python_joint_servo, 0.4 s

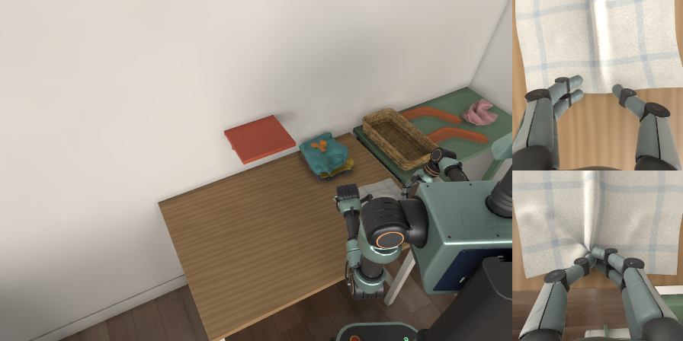R joints 32 -6 55 19 -93 -24, 547 -92 23, -13 40 -91, 90 44 6, 0, tips 0 -10 147, 12 0 146, -12 3 147. L joints -5 -3 108 16 -91 17, 438 149 44, 21 -32 -92, -95 -29 -11, 42, tips 0 30 145, 12 -29 147, -12 -29 147. Torso joints 771. Base. Camera -440 532 1297, 68 1 -74, -2 -100 -3
right.servo_j([0.553, -0.098, 0.958, 0.335, -1.625, -0.412])
right.gripper.move(0.000)
right.move_thumb(0.000, -0.010, 0.147)
right.move_index(0.012, 0.000, 0.146)
right.move_middle(-0.012, 0.003, 0.147)
left.servo_j([-0.082, -0.051, 1.882, 0.279, -1.582, 0.299])
left.gripper.move(0.042)
left.move_thumb(0.000, 0.030, 0.145)
left.move_index(0.012, -0.029, 0.147)
left.move_middle(-0.012, -0.029, 0.147)
torso.move(0.771)
base.move(0.000, 0.000, 0.000)

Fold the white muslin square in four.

right.servo_j([0.617, -0.166, 0.839, 0.280, -1.580, -0.444])
right.move_thumb(0.000, -0.001, 0.143)
right.move_index(0.012, -0.002, 0.145)
right.move_middle(-0.012, -0.005, 0.144)
left.servo_j([-0.136, 0.060, 1.931, 0.371, -1.539, 0.390])
left.move_middle(-0.012, -0.028, 0.147)
base.move(0.000, 0.000, -0.066)
